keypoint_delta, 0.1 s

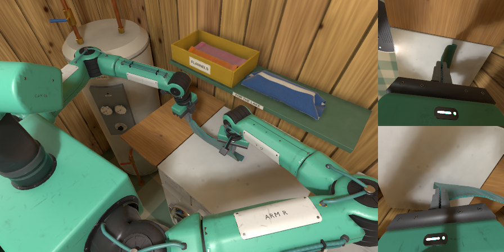R 148 706 497, 5 99 15, -94 -1 35, 3. L -21 699 659, 14 99 8, 64 -15 75, 3. Base. Camera 899, -2 75 66, 100 3 0

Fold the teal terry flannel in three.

R490513488492500499501500496 L490513490498502499492502492 B500500500
